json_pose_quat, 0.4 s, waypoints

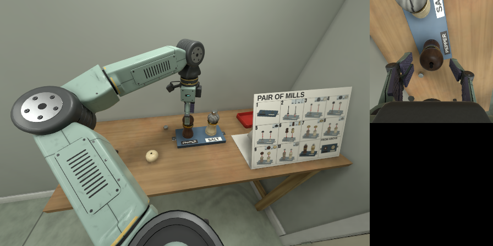R 663 -97 1006, 1 0 -100, -96 29 -1, 75. Base. Head -9 41. Camera 239 -14 1340, 74 -12 -66, -16 -99 0
{"arm": {"position": [0.663, -0.097, 1.006], "rotation": [0.003, -0.597, 0.802, -0.001], "gripper": 0.075}, "base": [0.000, 0.000, 0.000], "head": [-0.160, 0.721]}

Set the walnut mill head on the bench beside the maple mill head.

{"arm": {"position": [0.663, -0.097, 0.986], "rotation": [0.001, -0.596, 0.803, -0.003]}, "head": [-0.159, 0.720]}
